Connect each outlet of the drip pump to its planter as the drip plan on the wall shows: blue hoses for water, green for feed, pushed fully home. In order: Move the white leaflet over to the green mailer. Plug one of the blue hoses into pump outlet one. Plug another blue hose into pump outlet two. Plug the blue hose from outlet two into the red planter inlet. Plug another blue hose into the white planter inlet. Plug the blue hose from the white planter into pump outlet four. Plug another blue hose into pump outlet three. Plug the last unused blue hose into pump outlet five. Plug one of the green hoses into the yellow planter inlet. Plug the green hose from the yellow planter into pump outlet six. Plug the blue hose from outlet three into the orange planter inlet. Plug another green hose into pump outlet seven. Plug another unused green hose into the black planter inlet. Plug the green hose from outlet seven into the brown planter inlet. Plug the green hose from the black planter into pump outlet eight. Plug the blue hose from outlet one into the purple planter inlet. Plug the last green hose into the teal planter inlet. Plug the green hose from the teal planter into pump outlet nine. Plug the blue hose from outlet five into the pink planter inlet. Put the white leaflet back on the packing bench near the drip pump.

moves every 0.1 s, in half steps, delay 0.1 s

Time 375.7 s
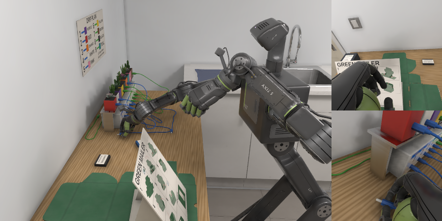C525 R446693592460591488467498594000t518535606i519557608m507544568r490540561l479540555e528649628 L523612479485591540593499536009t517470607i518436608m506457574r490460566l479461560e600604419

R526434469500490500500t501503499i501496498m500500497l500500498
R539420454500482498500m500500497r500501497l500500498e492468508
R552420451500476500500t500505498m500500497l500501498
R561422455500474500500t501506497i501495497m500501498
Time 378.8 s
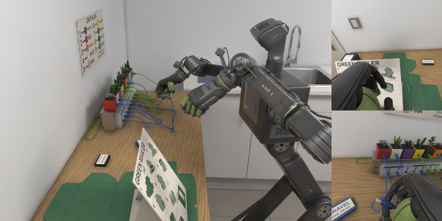C525 R497648601475591467420500561002t518534606i519557608m507545563r490543556l478542551e557629671 L523612480485591540593500536009t517470607i518436608m506457574r490460566l479461560e600604419

R496498597500512500500
R482506592500520500500
R471514587500528500500
R456522578502534500500i500495497e510496506
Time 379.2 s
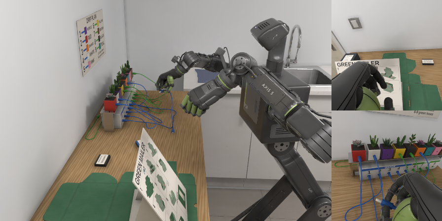C525 R494649622471591470428500570002t518534606i519557608m507545563r490543556l478542551e570627678 L523611480485591540593500536009t517470607i518436608m506457574r490460566l479461560e600604419

R444528570500540500500e484506493
R434530560498542499500t502506497i501494496
R430532553495542497500t501507497i501493496
R424530544487542495500t501509496i501492495
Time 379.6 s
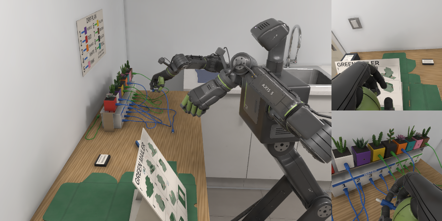C525 R481656637465591478451502587002t519534606i519557608m507545563r490543556l478542551e564629676 L523612480485591540593500536009t517470607i518436608m506457574r490460566l479461560e600604419

R422530535480542494500i502491495
R423528522480536494500t501511495i502490495
R426522515485532495500i502490494
R432512510491526498500
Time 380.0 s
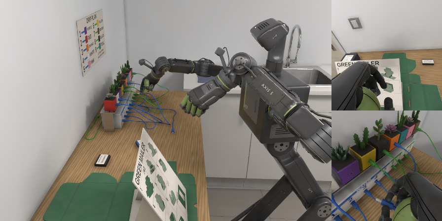C525 R465663645463590477478516596001t518535606i519557608m507545563r490543556l478542551e551634667 L523612480485591540593500536009t517470607i518436608m506457574r490460566l479461560e600604419

R443504503496520499500
R467500499498512500500
hold
Rt502509496i502491495
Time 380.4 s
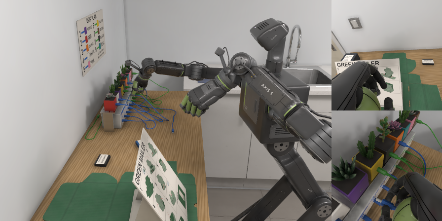C525 R454664646461590479491519598001t518535606i519557608m507545563r490543556l478542551e544634661 L523612480485591540593500536009t517470607i518436608m506457574r490460566l479461560e600604419

Rt501505498i501494497
Rt501504498i501495497
hold
R499500496
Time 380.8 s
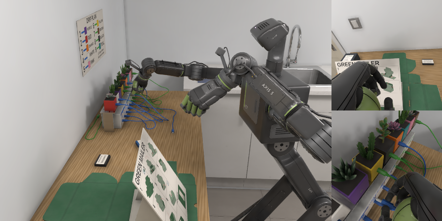C525 R454664646461589479491519598002t518534606i519557608m507545563r490543556l478542551e544634661 L523611480485591540593500536009t517470607i518436608m506457574r490460566l479461560e600604419

R497500497i501496498
R500498498
hold
hold
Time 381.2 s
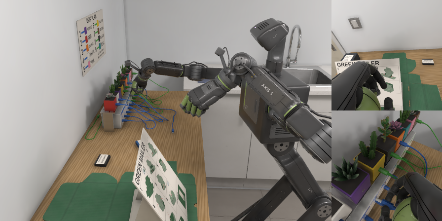C525 R454665645461590479491519598002t519534606i519557608m507545563r490543556l478542551e544635660 L523612480485591540593500536009t517470607i518436608m506457574r490460566l479461560e600604419

hold
hold
hold
R488498501501506496500
R475498500500512492500
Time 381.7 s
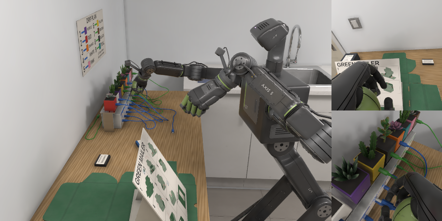C525 R453664646461590480493519598002t519534606i519557608m507545563r490543556l478542551e542634659 L523611480485591540593500536009t517470607i518436608m506457574r490460566l479461560e600604419

R469500499500514490500t501506498i501495497
R471500500500512490500t500505498
R479498499501508494500
R488496501500504498500e483484481
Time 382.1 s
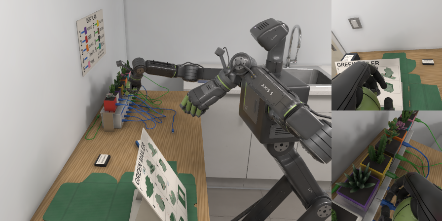C525 R447665646466592482503520598002t518534606i519557608m507545563r490543556l478542551e534632650 L523612480485591540593499536009t517470607i518436608m506457574r490460566l479461560e600604419

R496490499e492486492
R500486498
R500498500
R499508502
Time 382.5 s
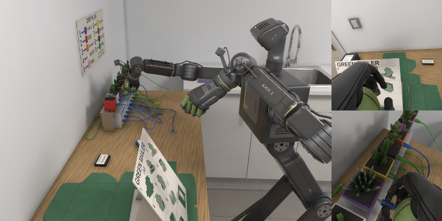C525 R446664646466592482503520598002t518534606i519557608m507545563r490543556l478542551e534630649 L523612480485591540593500536009t517470607i518436608m506457574r490460566l479461560e600604419

R496506501
R496496499500502500500
R498492499t502506498
Rt502507497i501494497
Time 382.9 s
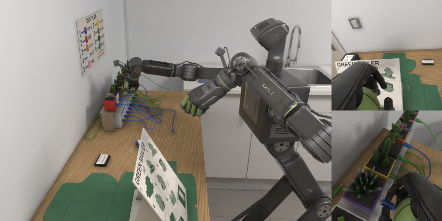C525 R445664646466592483504520598002t517534606i519557607m507545563r490543556l478542551e533631648 L523612480485591540593500536009t517470607i518436608m506457574r490460566l479461560e600604419

Rt502508496i501493496
Rt502509496i501492496
Rt503512494i502489493
R496498499500510500500t504519489i504482488m500500501r500500501l500500501
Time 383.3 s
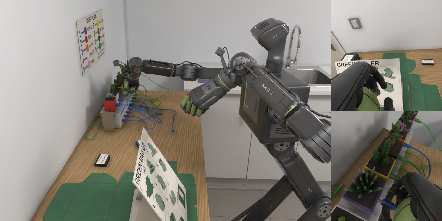C525 R445664646466592483504520598001t518535606i519557607m507545563r490543556l478542551e533631648 L523612480485591540593500536009t517470607i518436608m506457574r490460566l479461560e600604419

R491496498500522500500t504523486i505479485
R488496494500520502500i504478484
R489498496500514502500m500500499r500500499l500500499
R489496498500508500500
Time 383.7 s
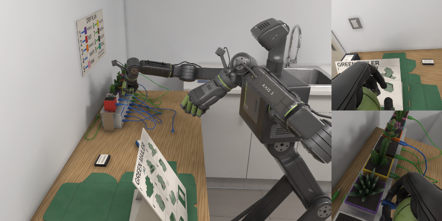C525 R444664645464592488517520597000t517536606i518557608m507545564r490543557l478542552e530630643 L523612479485591540593500536009t517470607i518436608m506457574r490460566l479461560e600604419

R485496499
R483496498
R481496496
R481494496t505522485i505478484
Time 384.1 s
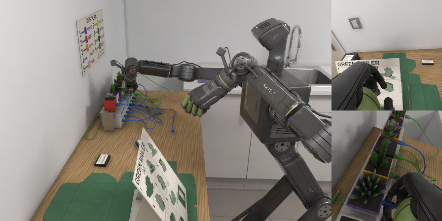C525 R442664646464592488519520596000t516536606i518557608m507545563r490543556l478542551e528629640 L524611480485591540593500536009t517470607i518436608m506457574r490460566l479461560e599604419

R487494495
R488492493
R490492492500498502500
R498494499500492502500
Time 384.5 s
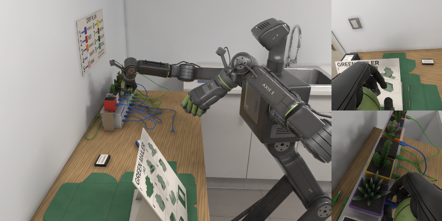C525 R442664646464593489519519596000t515537606i518558608m507545563r490543556l478542551e528629640 L524611480485591540593500536009t517470607i518436608m506457574r490460566l479461560e599604419

R505496503500488502500t505517489i504482488
R507496503500490500500t501506497i501493497
Rt499499500i500501500
Rt499497500i500503500
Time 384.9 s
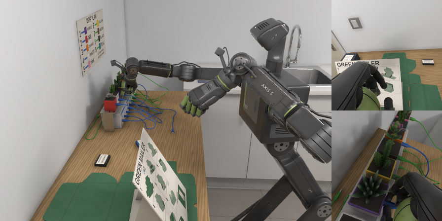C525 R442664646464592486513519597001t515536606i518558608m507545563r490543556l478542551e530630643 L523612480485591540593499536009t517470607i518436608m506457574r490460566l479461560e600604419

Rt499495501i499505500
Rt501494500i499506499m500499505r500498504l501498504
Rt502496500m500499506r500499504l500499503
Ri500501500m500500506r500498507l501498506
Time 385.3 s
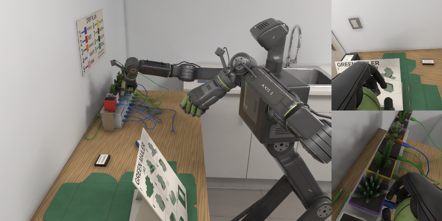C525 R442664646465592486513519597010t516530606i517565608m507544567r490541559l478540553e530630643 L523612480485591540593500536009t517470607i518436608m506457574r490460566l479461560e600604419

R504496501500500502500m500500506l500500503
R508492500501498506500t501500500i500499500m500500505r500500504l500500503
R515488501502496510500m500500504r500500502l500500502
R518486500502494510500r500500502
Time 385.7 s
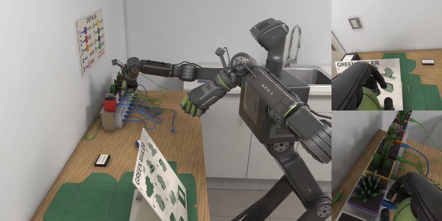C525 R444663646461591487511519598010t517529606i518564608m507544573r490541564l478540558e532631647 L523612480485591540593500536009t517470607i518436608m506457574r490460566l479461560e600604419

R518488500502494510500
R512492499r500500501l501500501
R504496499500498502500
hold
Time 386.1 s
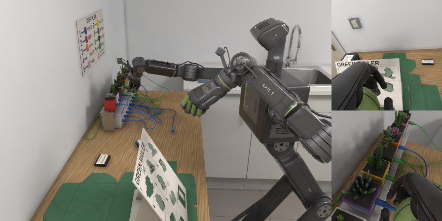C525 R446661645457589486507518598009t517530606i518564608m507544574r490541566l479540559e535632651 L523611480485591540593500536009t517470607i518436608m506457574r490460566l479461560e600604419

R502498500l500499501
hold
R508496500
R533484499500492500500
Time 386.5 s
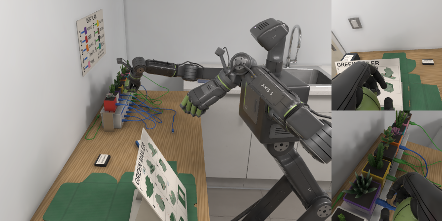C525 R446661645457589486507518598009t517530606i518564608m507544574r490540566l479539560e535632651 L523612480485591540593499536009t517470607i518436608m506457574r490460566l479461560e600604419

R559476497502484501500
R583482497509474502500e561498568
R598498496515466503500
R603506495517462502500
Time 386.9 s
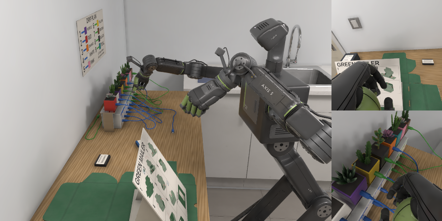C525 R462658644459590485489512599009t517530606i518564608m507544574r490540566l479539560e548632665 L523612480485591540593500536009t517470607i518436608m506457574r490460566l479461560e600605419

R601506491517460502500
R589500484515456503500
R576494474511452502500
R558488466506450501500
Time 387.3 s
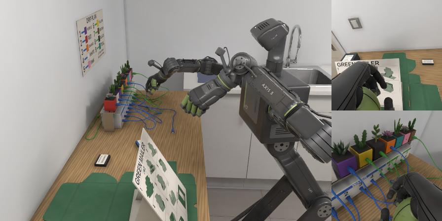C525 R481659641462591482458501591009t517530606i518564608m507544574r490540566l479539560e566630676 L523612480485591540593500536009t517470607i518436608m506457574r490460566l479461560e600604419

R544482461504450499500
R535478457502452500500
R531478456500452500500
R529476456498452500500
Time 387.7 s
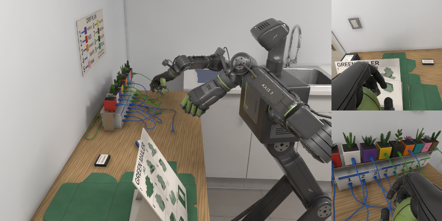C525 R489655631471591471428499569009t517530606i518564608m507544574r490540566l479539560e575626680 L523612480485591540593499536009t517470607i518436608m506457574r490460566l479461560e599604419

R529476456498452500500
R528476454500450500500
R528476454500450500500
R526476455500452500500
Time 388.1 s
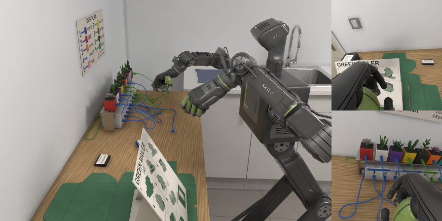C525 R495650621484591462408500538009t517530606i518564608m507544574r490540566l479539560e580624682 L523612480485591540593500536009t517470607i518436608m506457574r490460566l479461560e599604419

R525478459500456500500
R516484474498472500500
hold
hold
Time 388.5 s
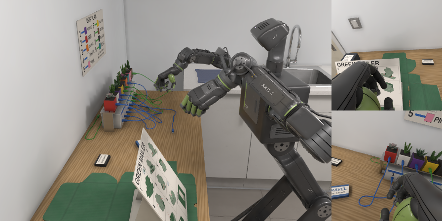C525 R499647615493591459402500518009t517530606i518564608m507544574r490540566l479539560e580623682 L523612480485591540593500536009t517470607i518436608m506457574r490460566l479461560e599604419

hold
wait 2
R502500501
hold
hold
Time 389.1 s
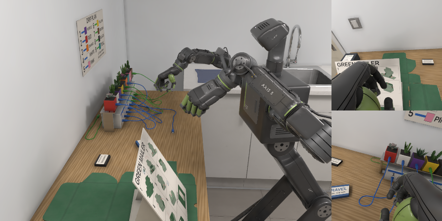C525 R499647615493591459402500518009t517530606i518564608m507544574r490540566l479539560e581623682 L523612480485591540593500536009t517470607i518436608m506457574r490460566l479461560e599604419

hold
B500499497
B501495489
B502489476
R501500504 B503484464
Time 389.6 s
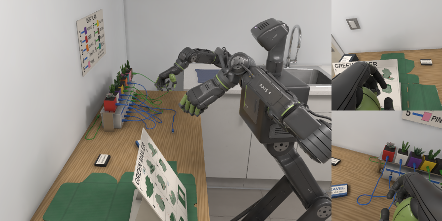C525 R501647620491591460402500522009t517530606i518564608m507544574r490540566l479539560e585623685 L520612484486590541594500533009t517470607i518436608m506457574r490460566l479461560e594604422

B504479452
R502502508500500498500 B505475443
R501500504 B505471435
B505469429
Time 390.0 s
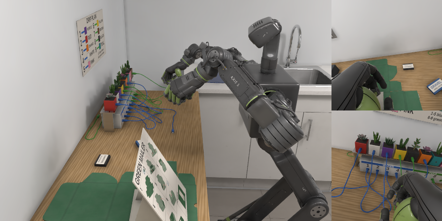C525 R511648649485591461407501538009t517530606i518564608m507544574r490540566l479539560e604623698 L508612512493591542599500517009t517470607i518436608m506457574r490460566l479461560e570604437

B505467425
B505467424
B505467424
B505468427
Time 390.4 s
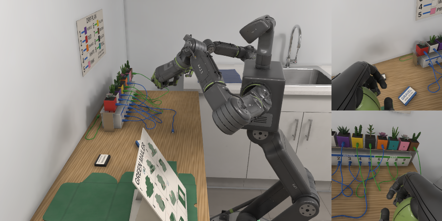C525 R533648685477591466418501558009t517530606i518564608m507544574r490540566l479539560e635623711 L499612552503591542600499494009t517470607i518436608m506457574r490460566l479461560e543604464

B505470432
B504473439
B504477447
B503482458
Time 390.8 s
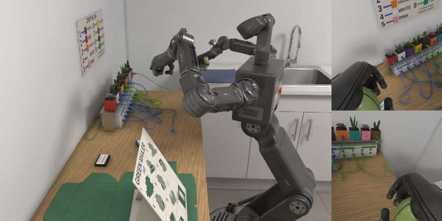C525 R557648710471591470431501572009t517530606i518564608m507544574r490540566l479539560e662623716 L498611586511591541597499475009t517470607i518436608m506457574r490460566l479461560e525604491

B502487469
B502492482
hold
hold
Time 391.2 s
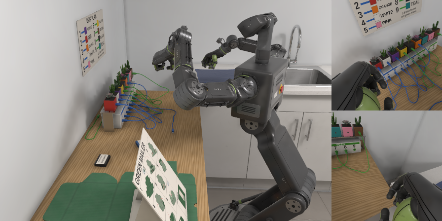C525 R566648717469591472435501576009t517530606i518564608m507544574r490540566l479539560e671623717 L500611596513591540595500469009t517470607i518436608m506457574r490460566l479461560e520605501

hold
hold
R504498501
hold
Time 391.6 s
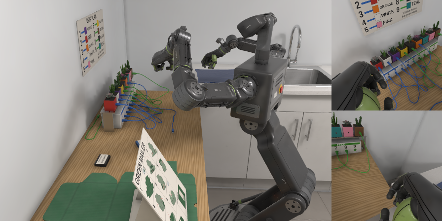C525 R566648716469591473435501576009t517530606i518564608m507544574r490540566l479539560e671623717 L499612596513591540595500469009t517470607i518436608m506457574r490460566l479461560e520604500

hold
hold
hold
L468526485500494500500
L434554474500488500500
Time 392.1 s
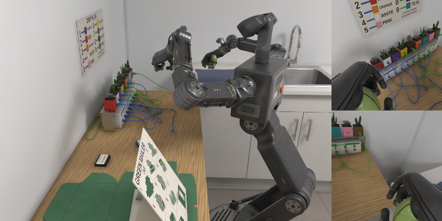C525 R566647716469591473435501576009t517530606i518564608m507544574r490540566l479539560e671623717 L499612596513591540595500470009t517470607i518436608m506457574r490460566l479461560e520606500

L419566469500488500500
L419564469500488500500
L421564469500486500500
L423562471500486502500
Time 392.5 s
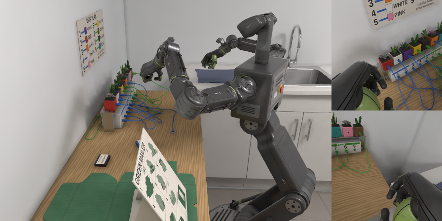C525 R566647716469591473435501576009t517530606i518564608m507544574r490540566l479539560e671623717 L481626590510591541598499479009t517470607i518436608m506457574r490460566l479461560e522613496

L423562471500486502500
L423562471500486502500
L421564471500486500500
L421564471500486500500
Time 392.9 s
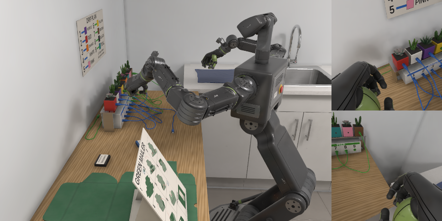C525 R566647716469591473435501576009t517530606i518564608m507544574r490540566l479539560e671623717 L464640583506591542599499488009t517470607i518436608m506457574r490460566l479461560e523617495

L422564475500486502500
L424566481500488502500
L424568489500488502500e474494529
L424570499500490502500
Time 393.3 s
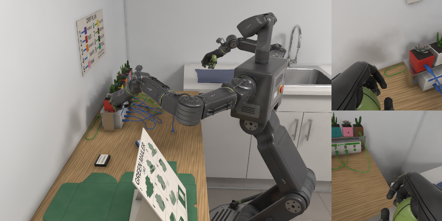C525 R566647716469591473435501576009t517530606i518564608m507544574r490540566l479539560e671623717 L446656578502591542600499498009t517470607i518436608m506457574r490460566l479461560e519617499

L426568507500492502500
L427574515500494500500
L429574523500494502500
L432572526500494502500
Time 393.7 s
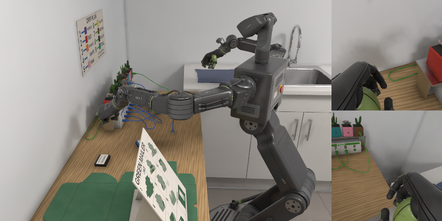C525 R565648716469591473435501576009t517530606i518564608m507544574r490540566l479539560e671623717 L428674581500591542600499503009t517470607i518436608m506457574r490460566l479461560e510618511

L432572526
L436568525500496502500e461526581
L461540517
L487510507
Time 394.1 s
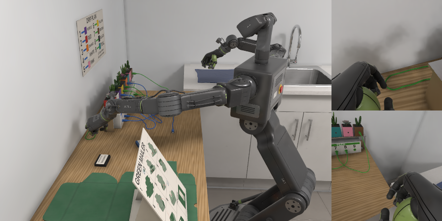C525 R565647716469591473435501576009t517530606i518564608m507544574r490540566l479539560e671623716 L416688585499591542600499505009t517470607i518436608m506457574r490460566l479461560e502623525

L500496502
hold
hold
hold
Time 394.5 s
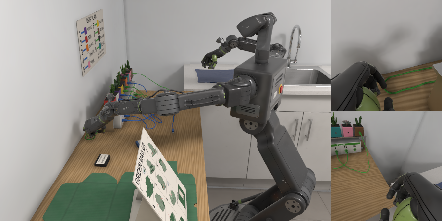C525 R566647716469591473435501576009t517530606i518564608m507544574r490540566l479539560e671623716 L415688585498591542600500506009t517470607i518436608m506457574r490460566l479461560e502623526

L500496502
L501496504
hold
hold
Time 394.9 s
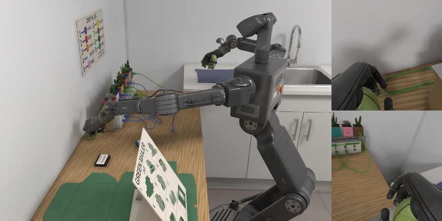C525 R566648716469591473435501576009t517530606i518564608m507544574r490540566l479539560e671623716 L415688586498591542600500506009t517470607i518436608m506457574r490460566l479461560e502623526

hold
L491514516500502500500
L482532531502506500500
L488534527
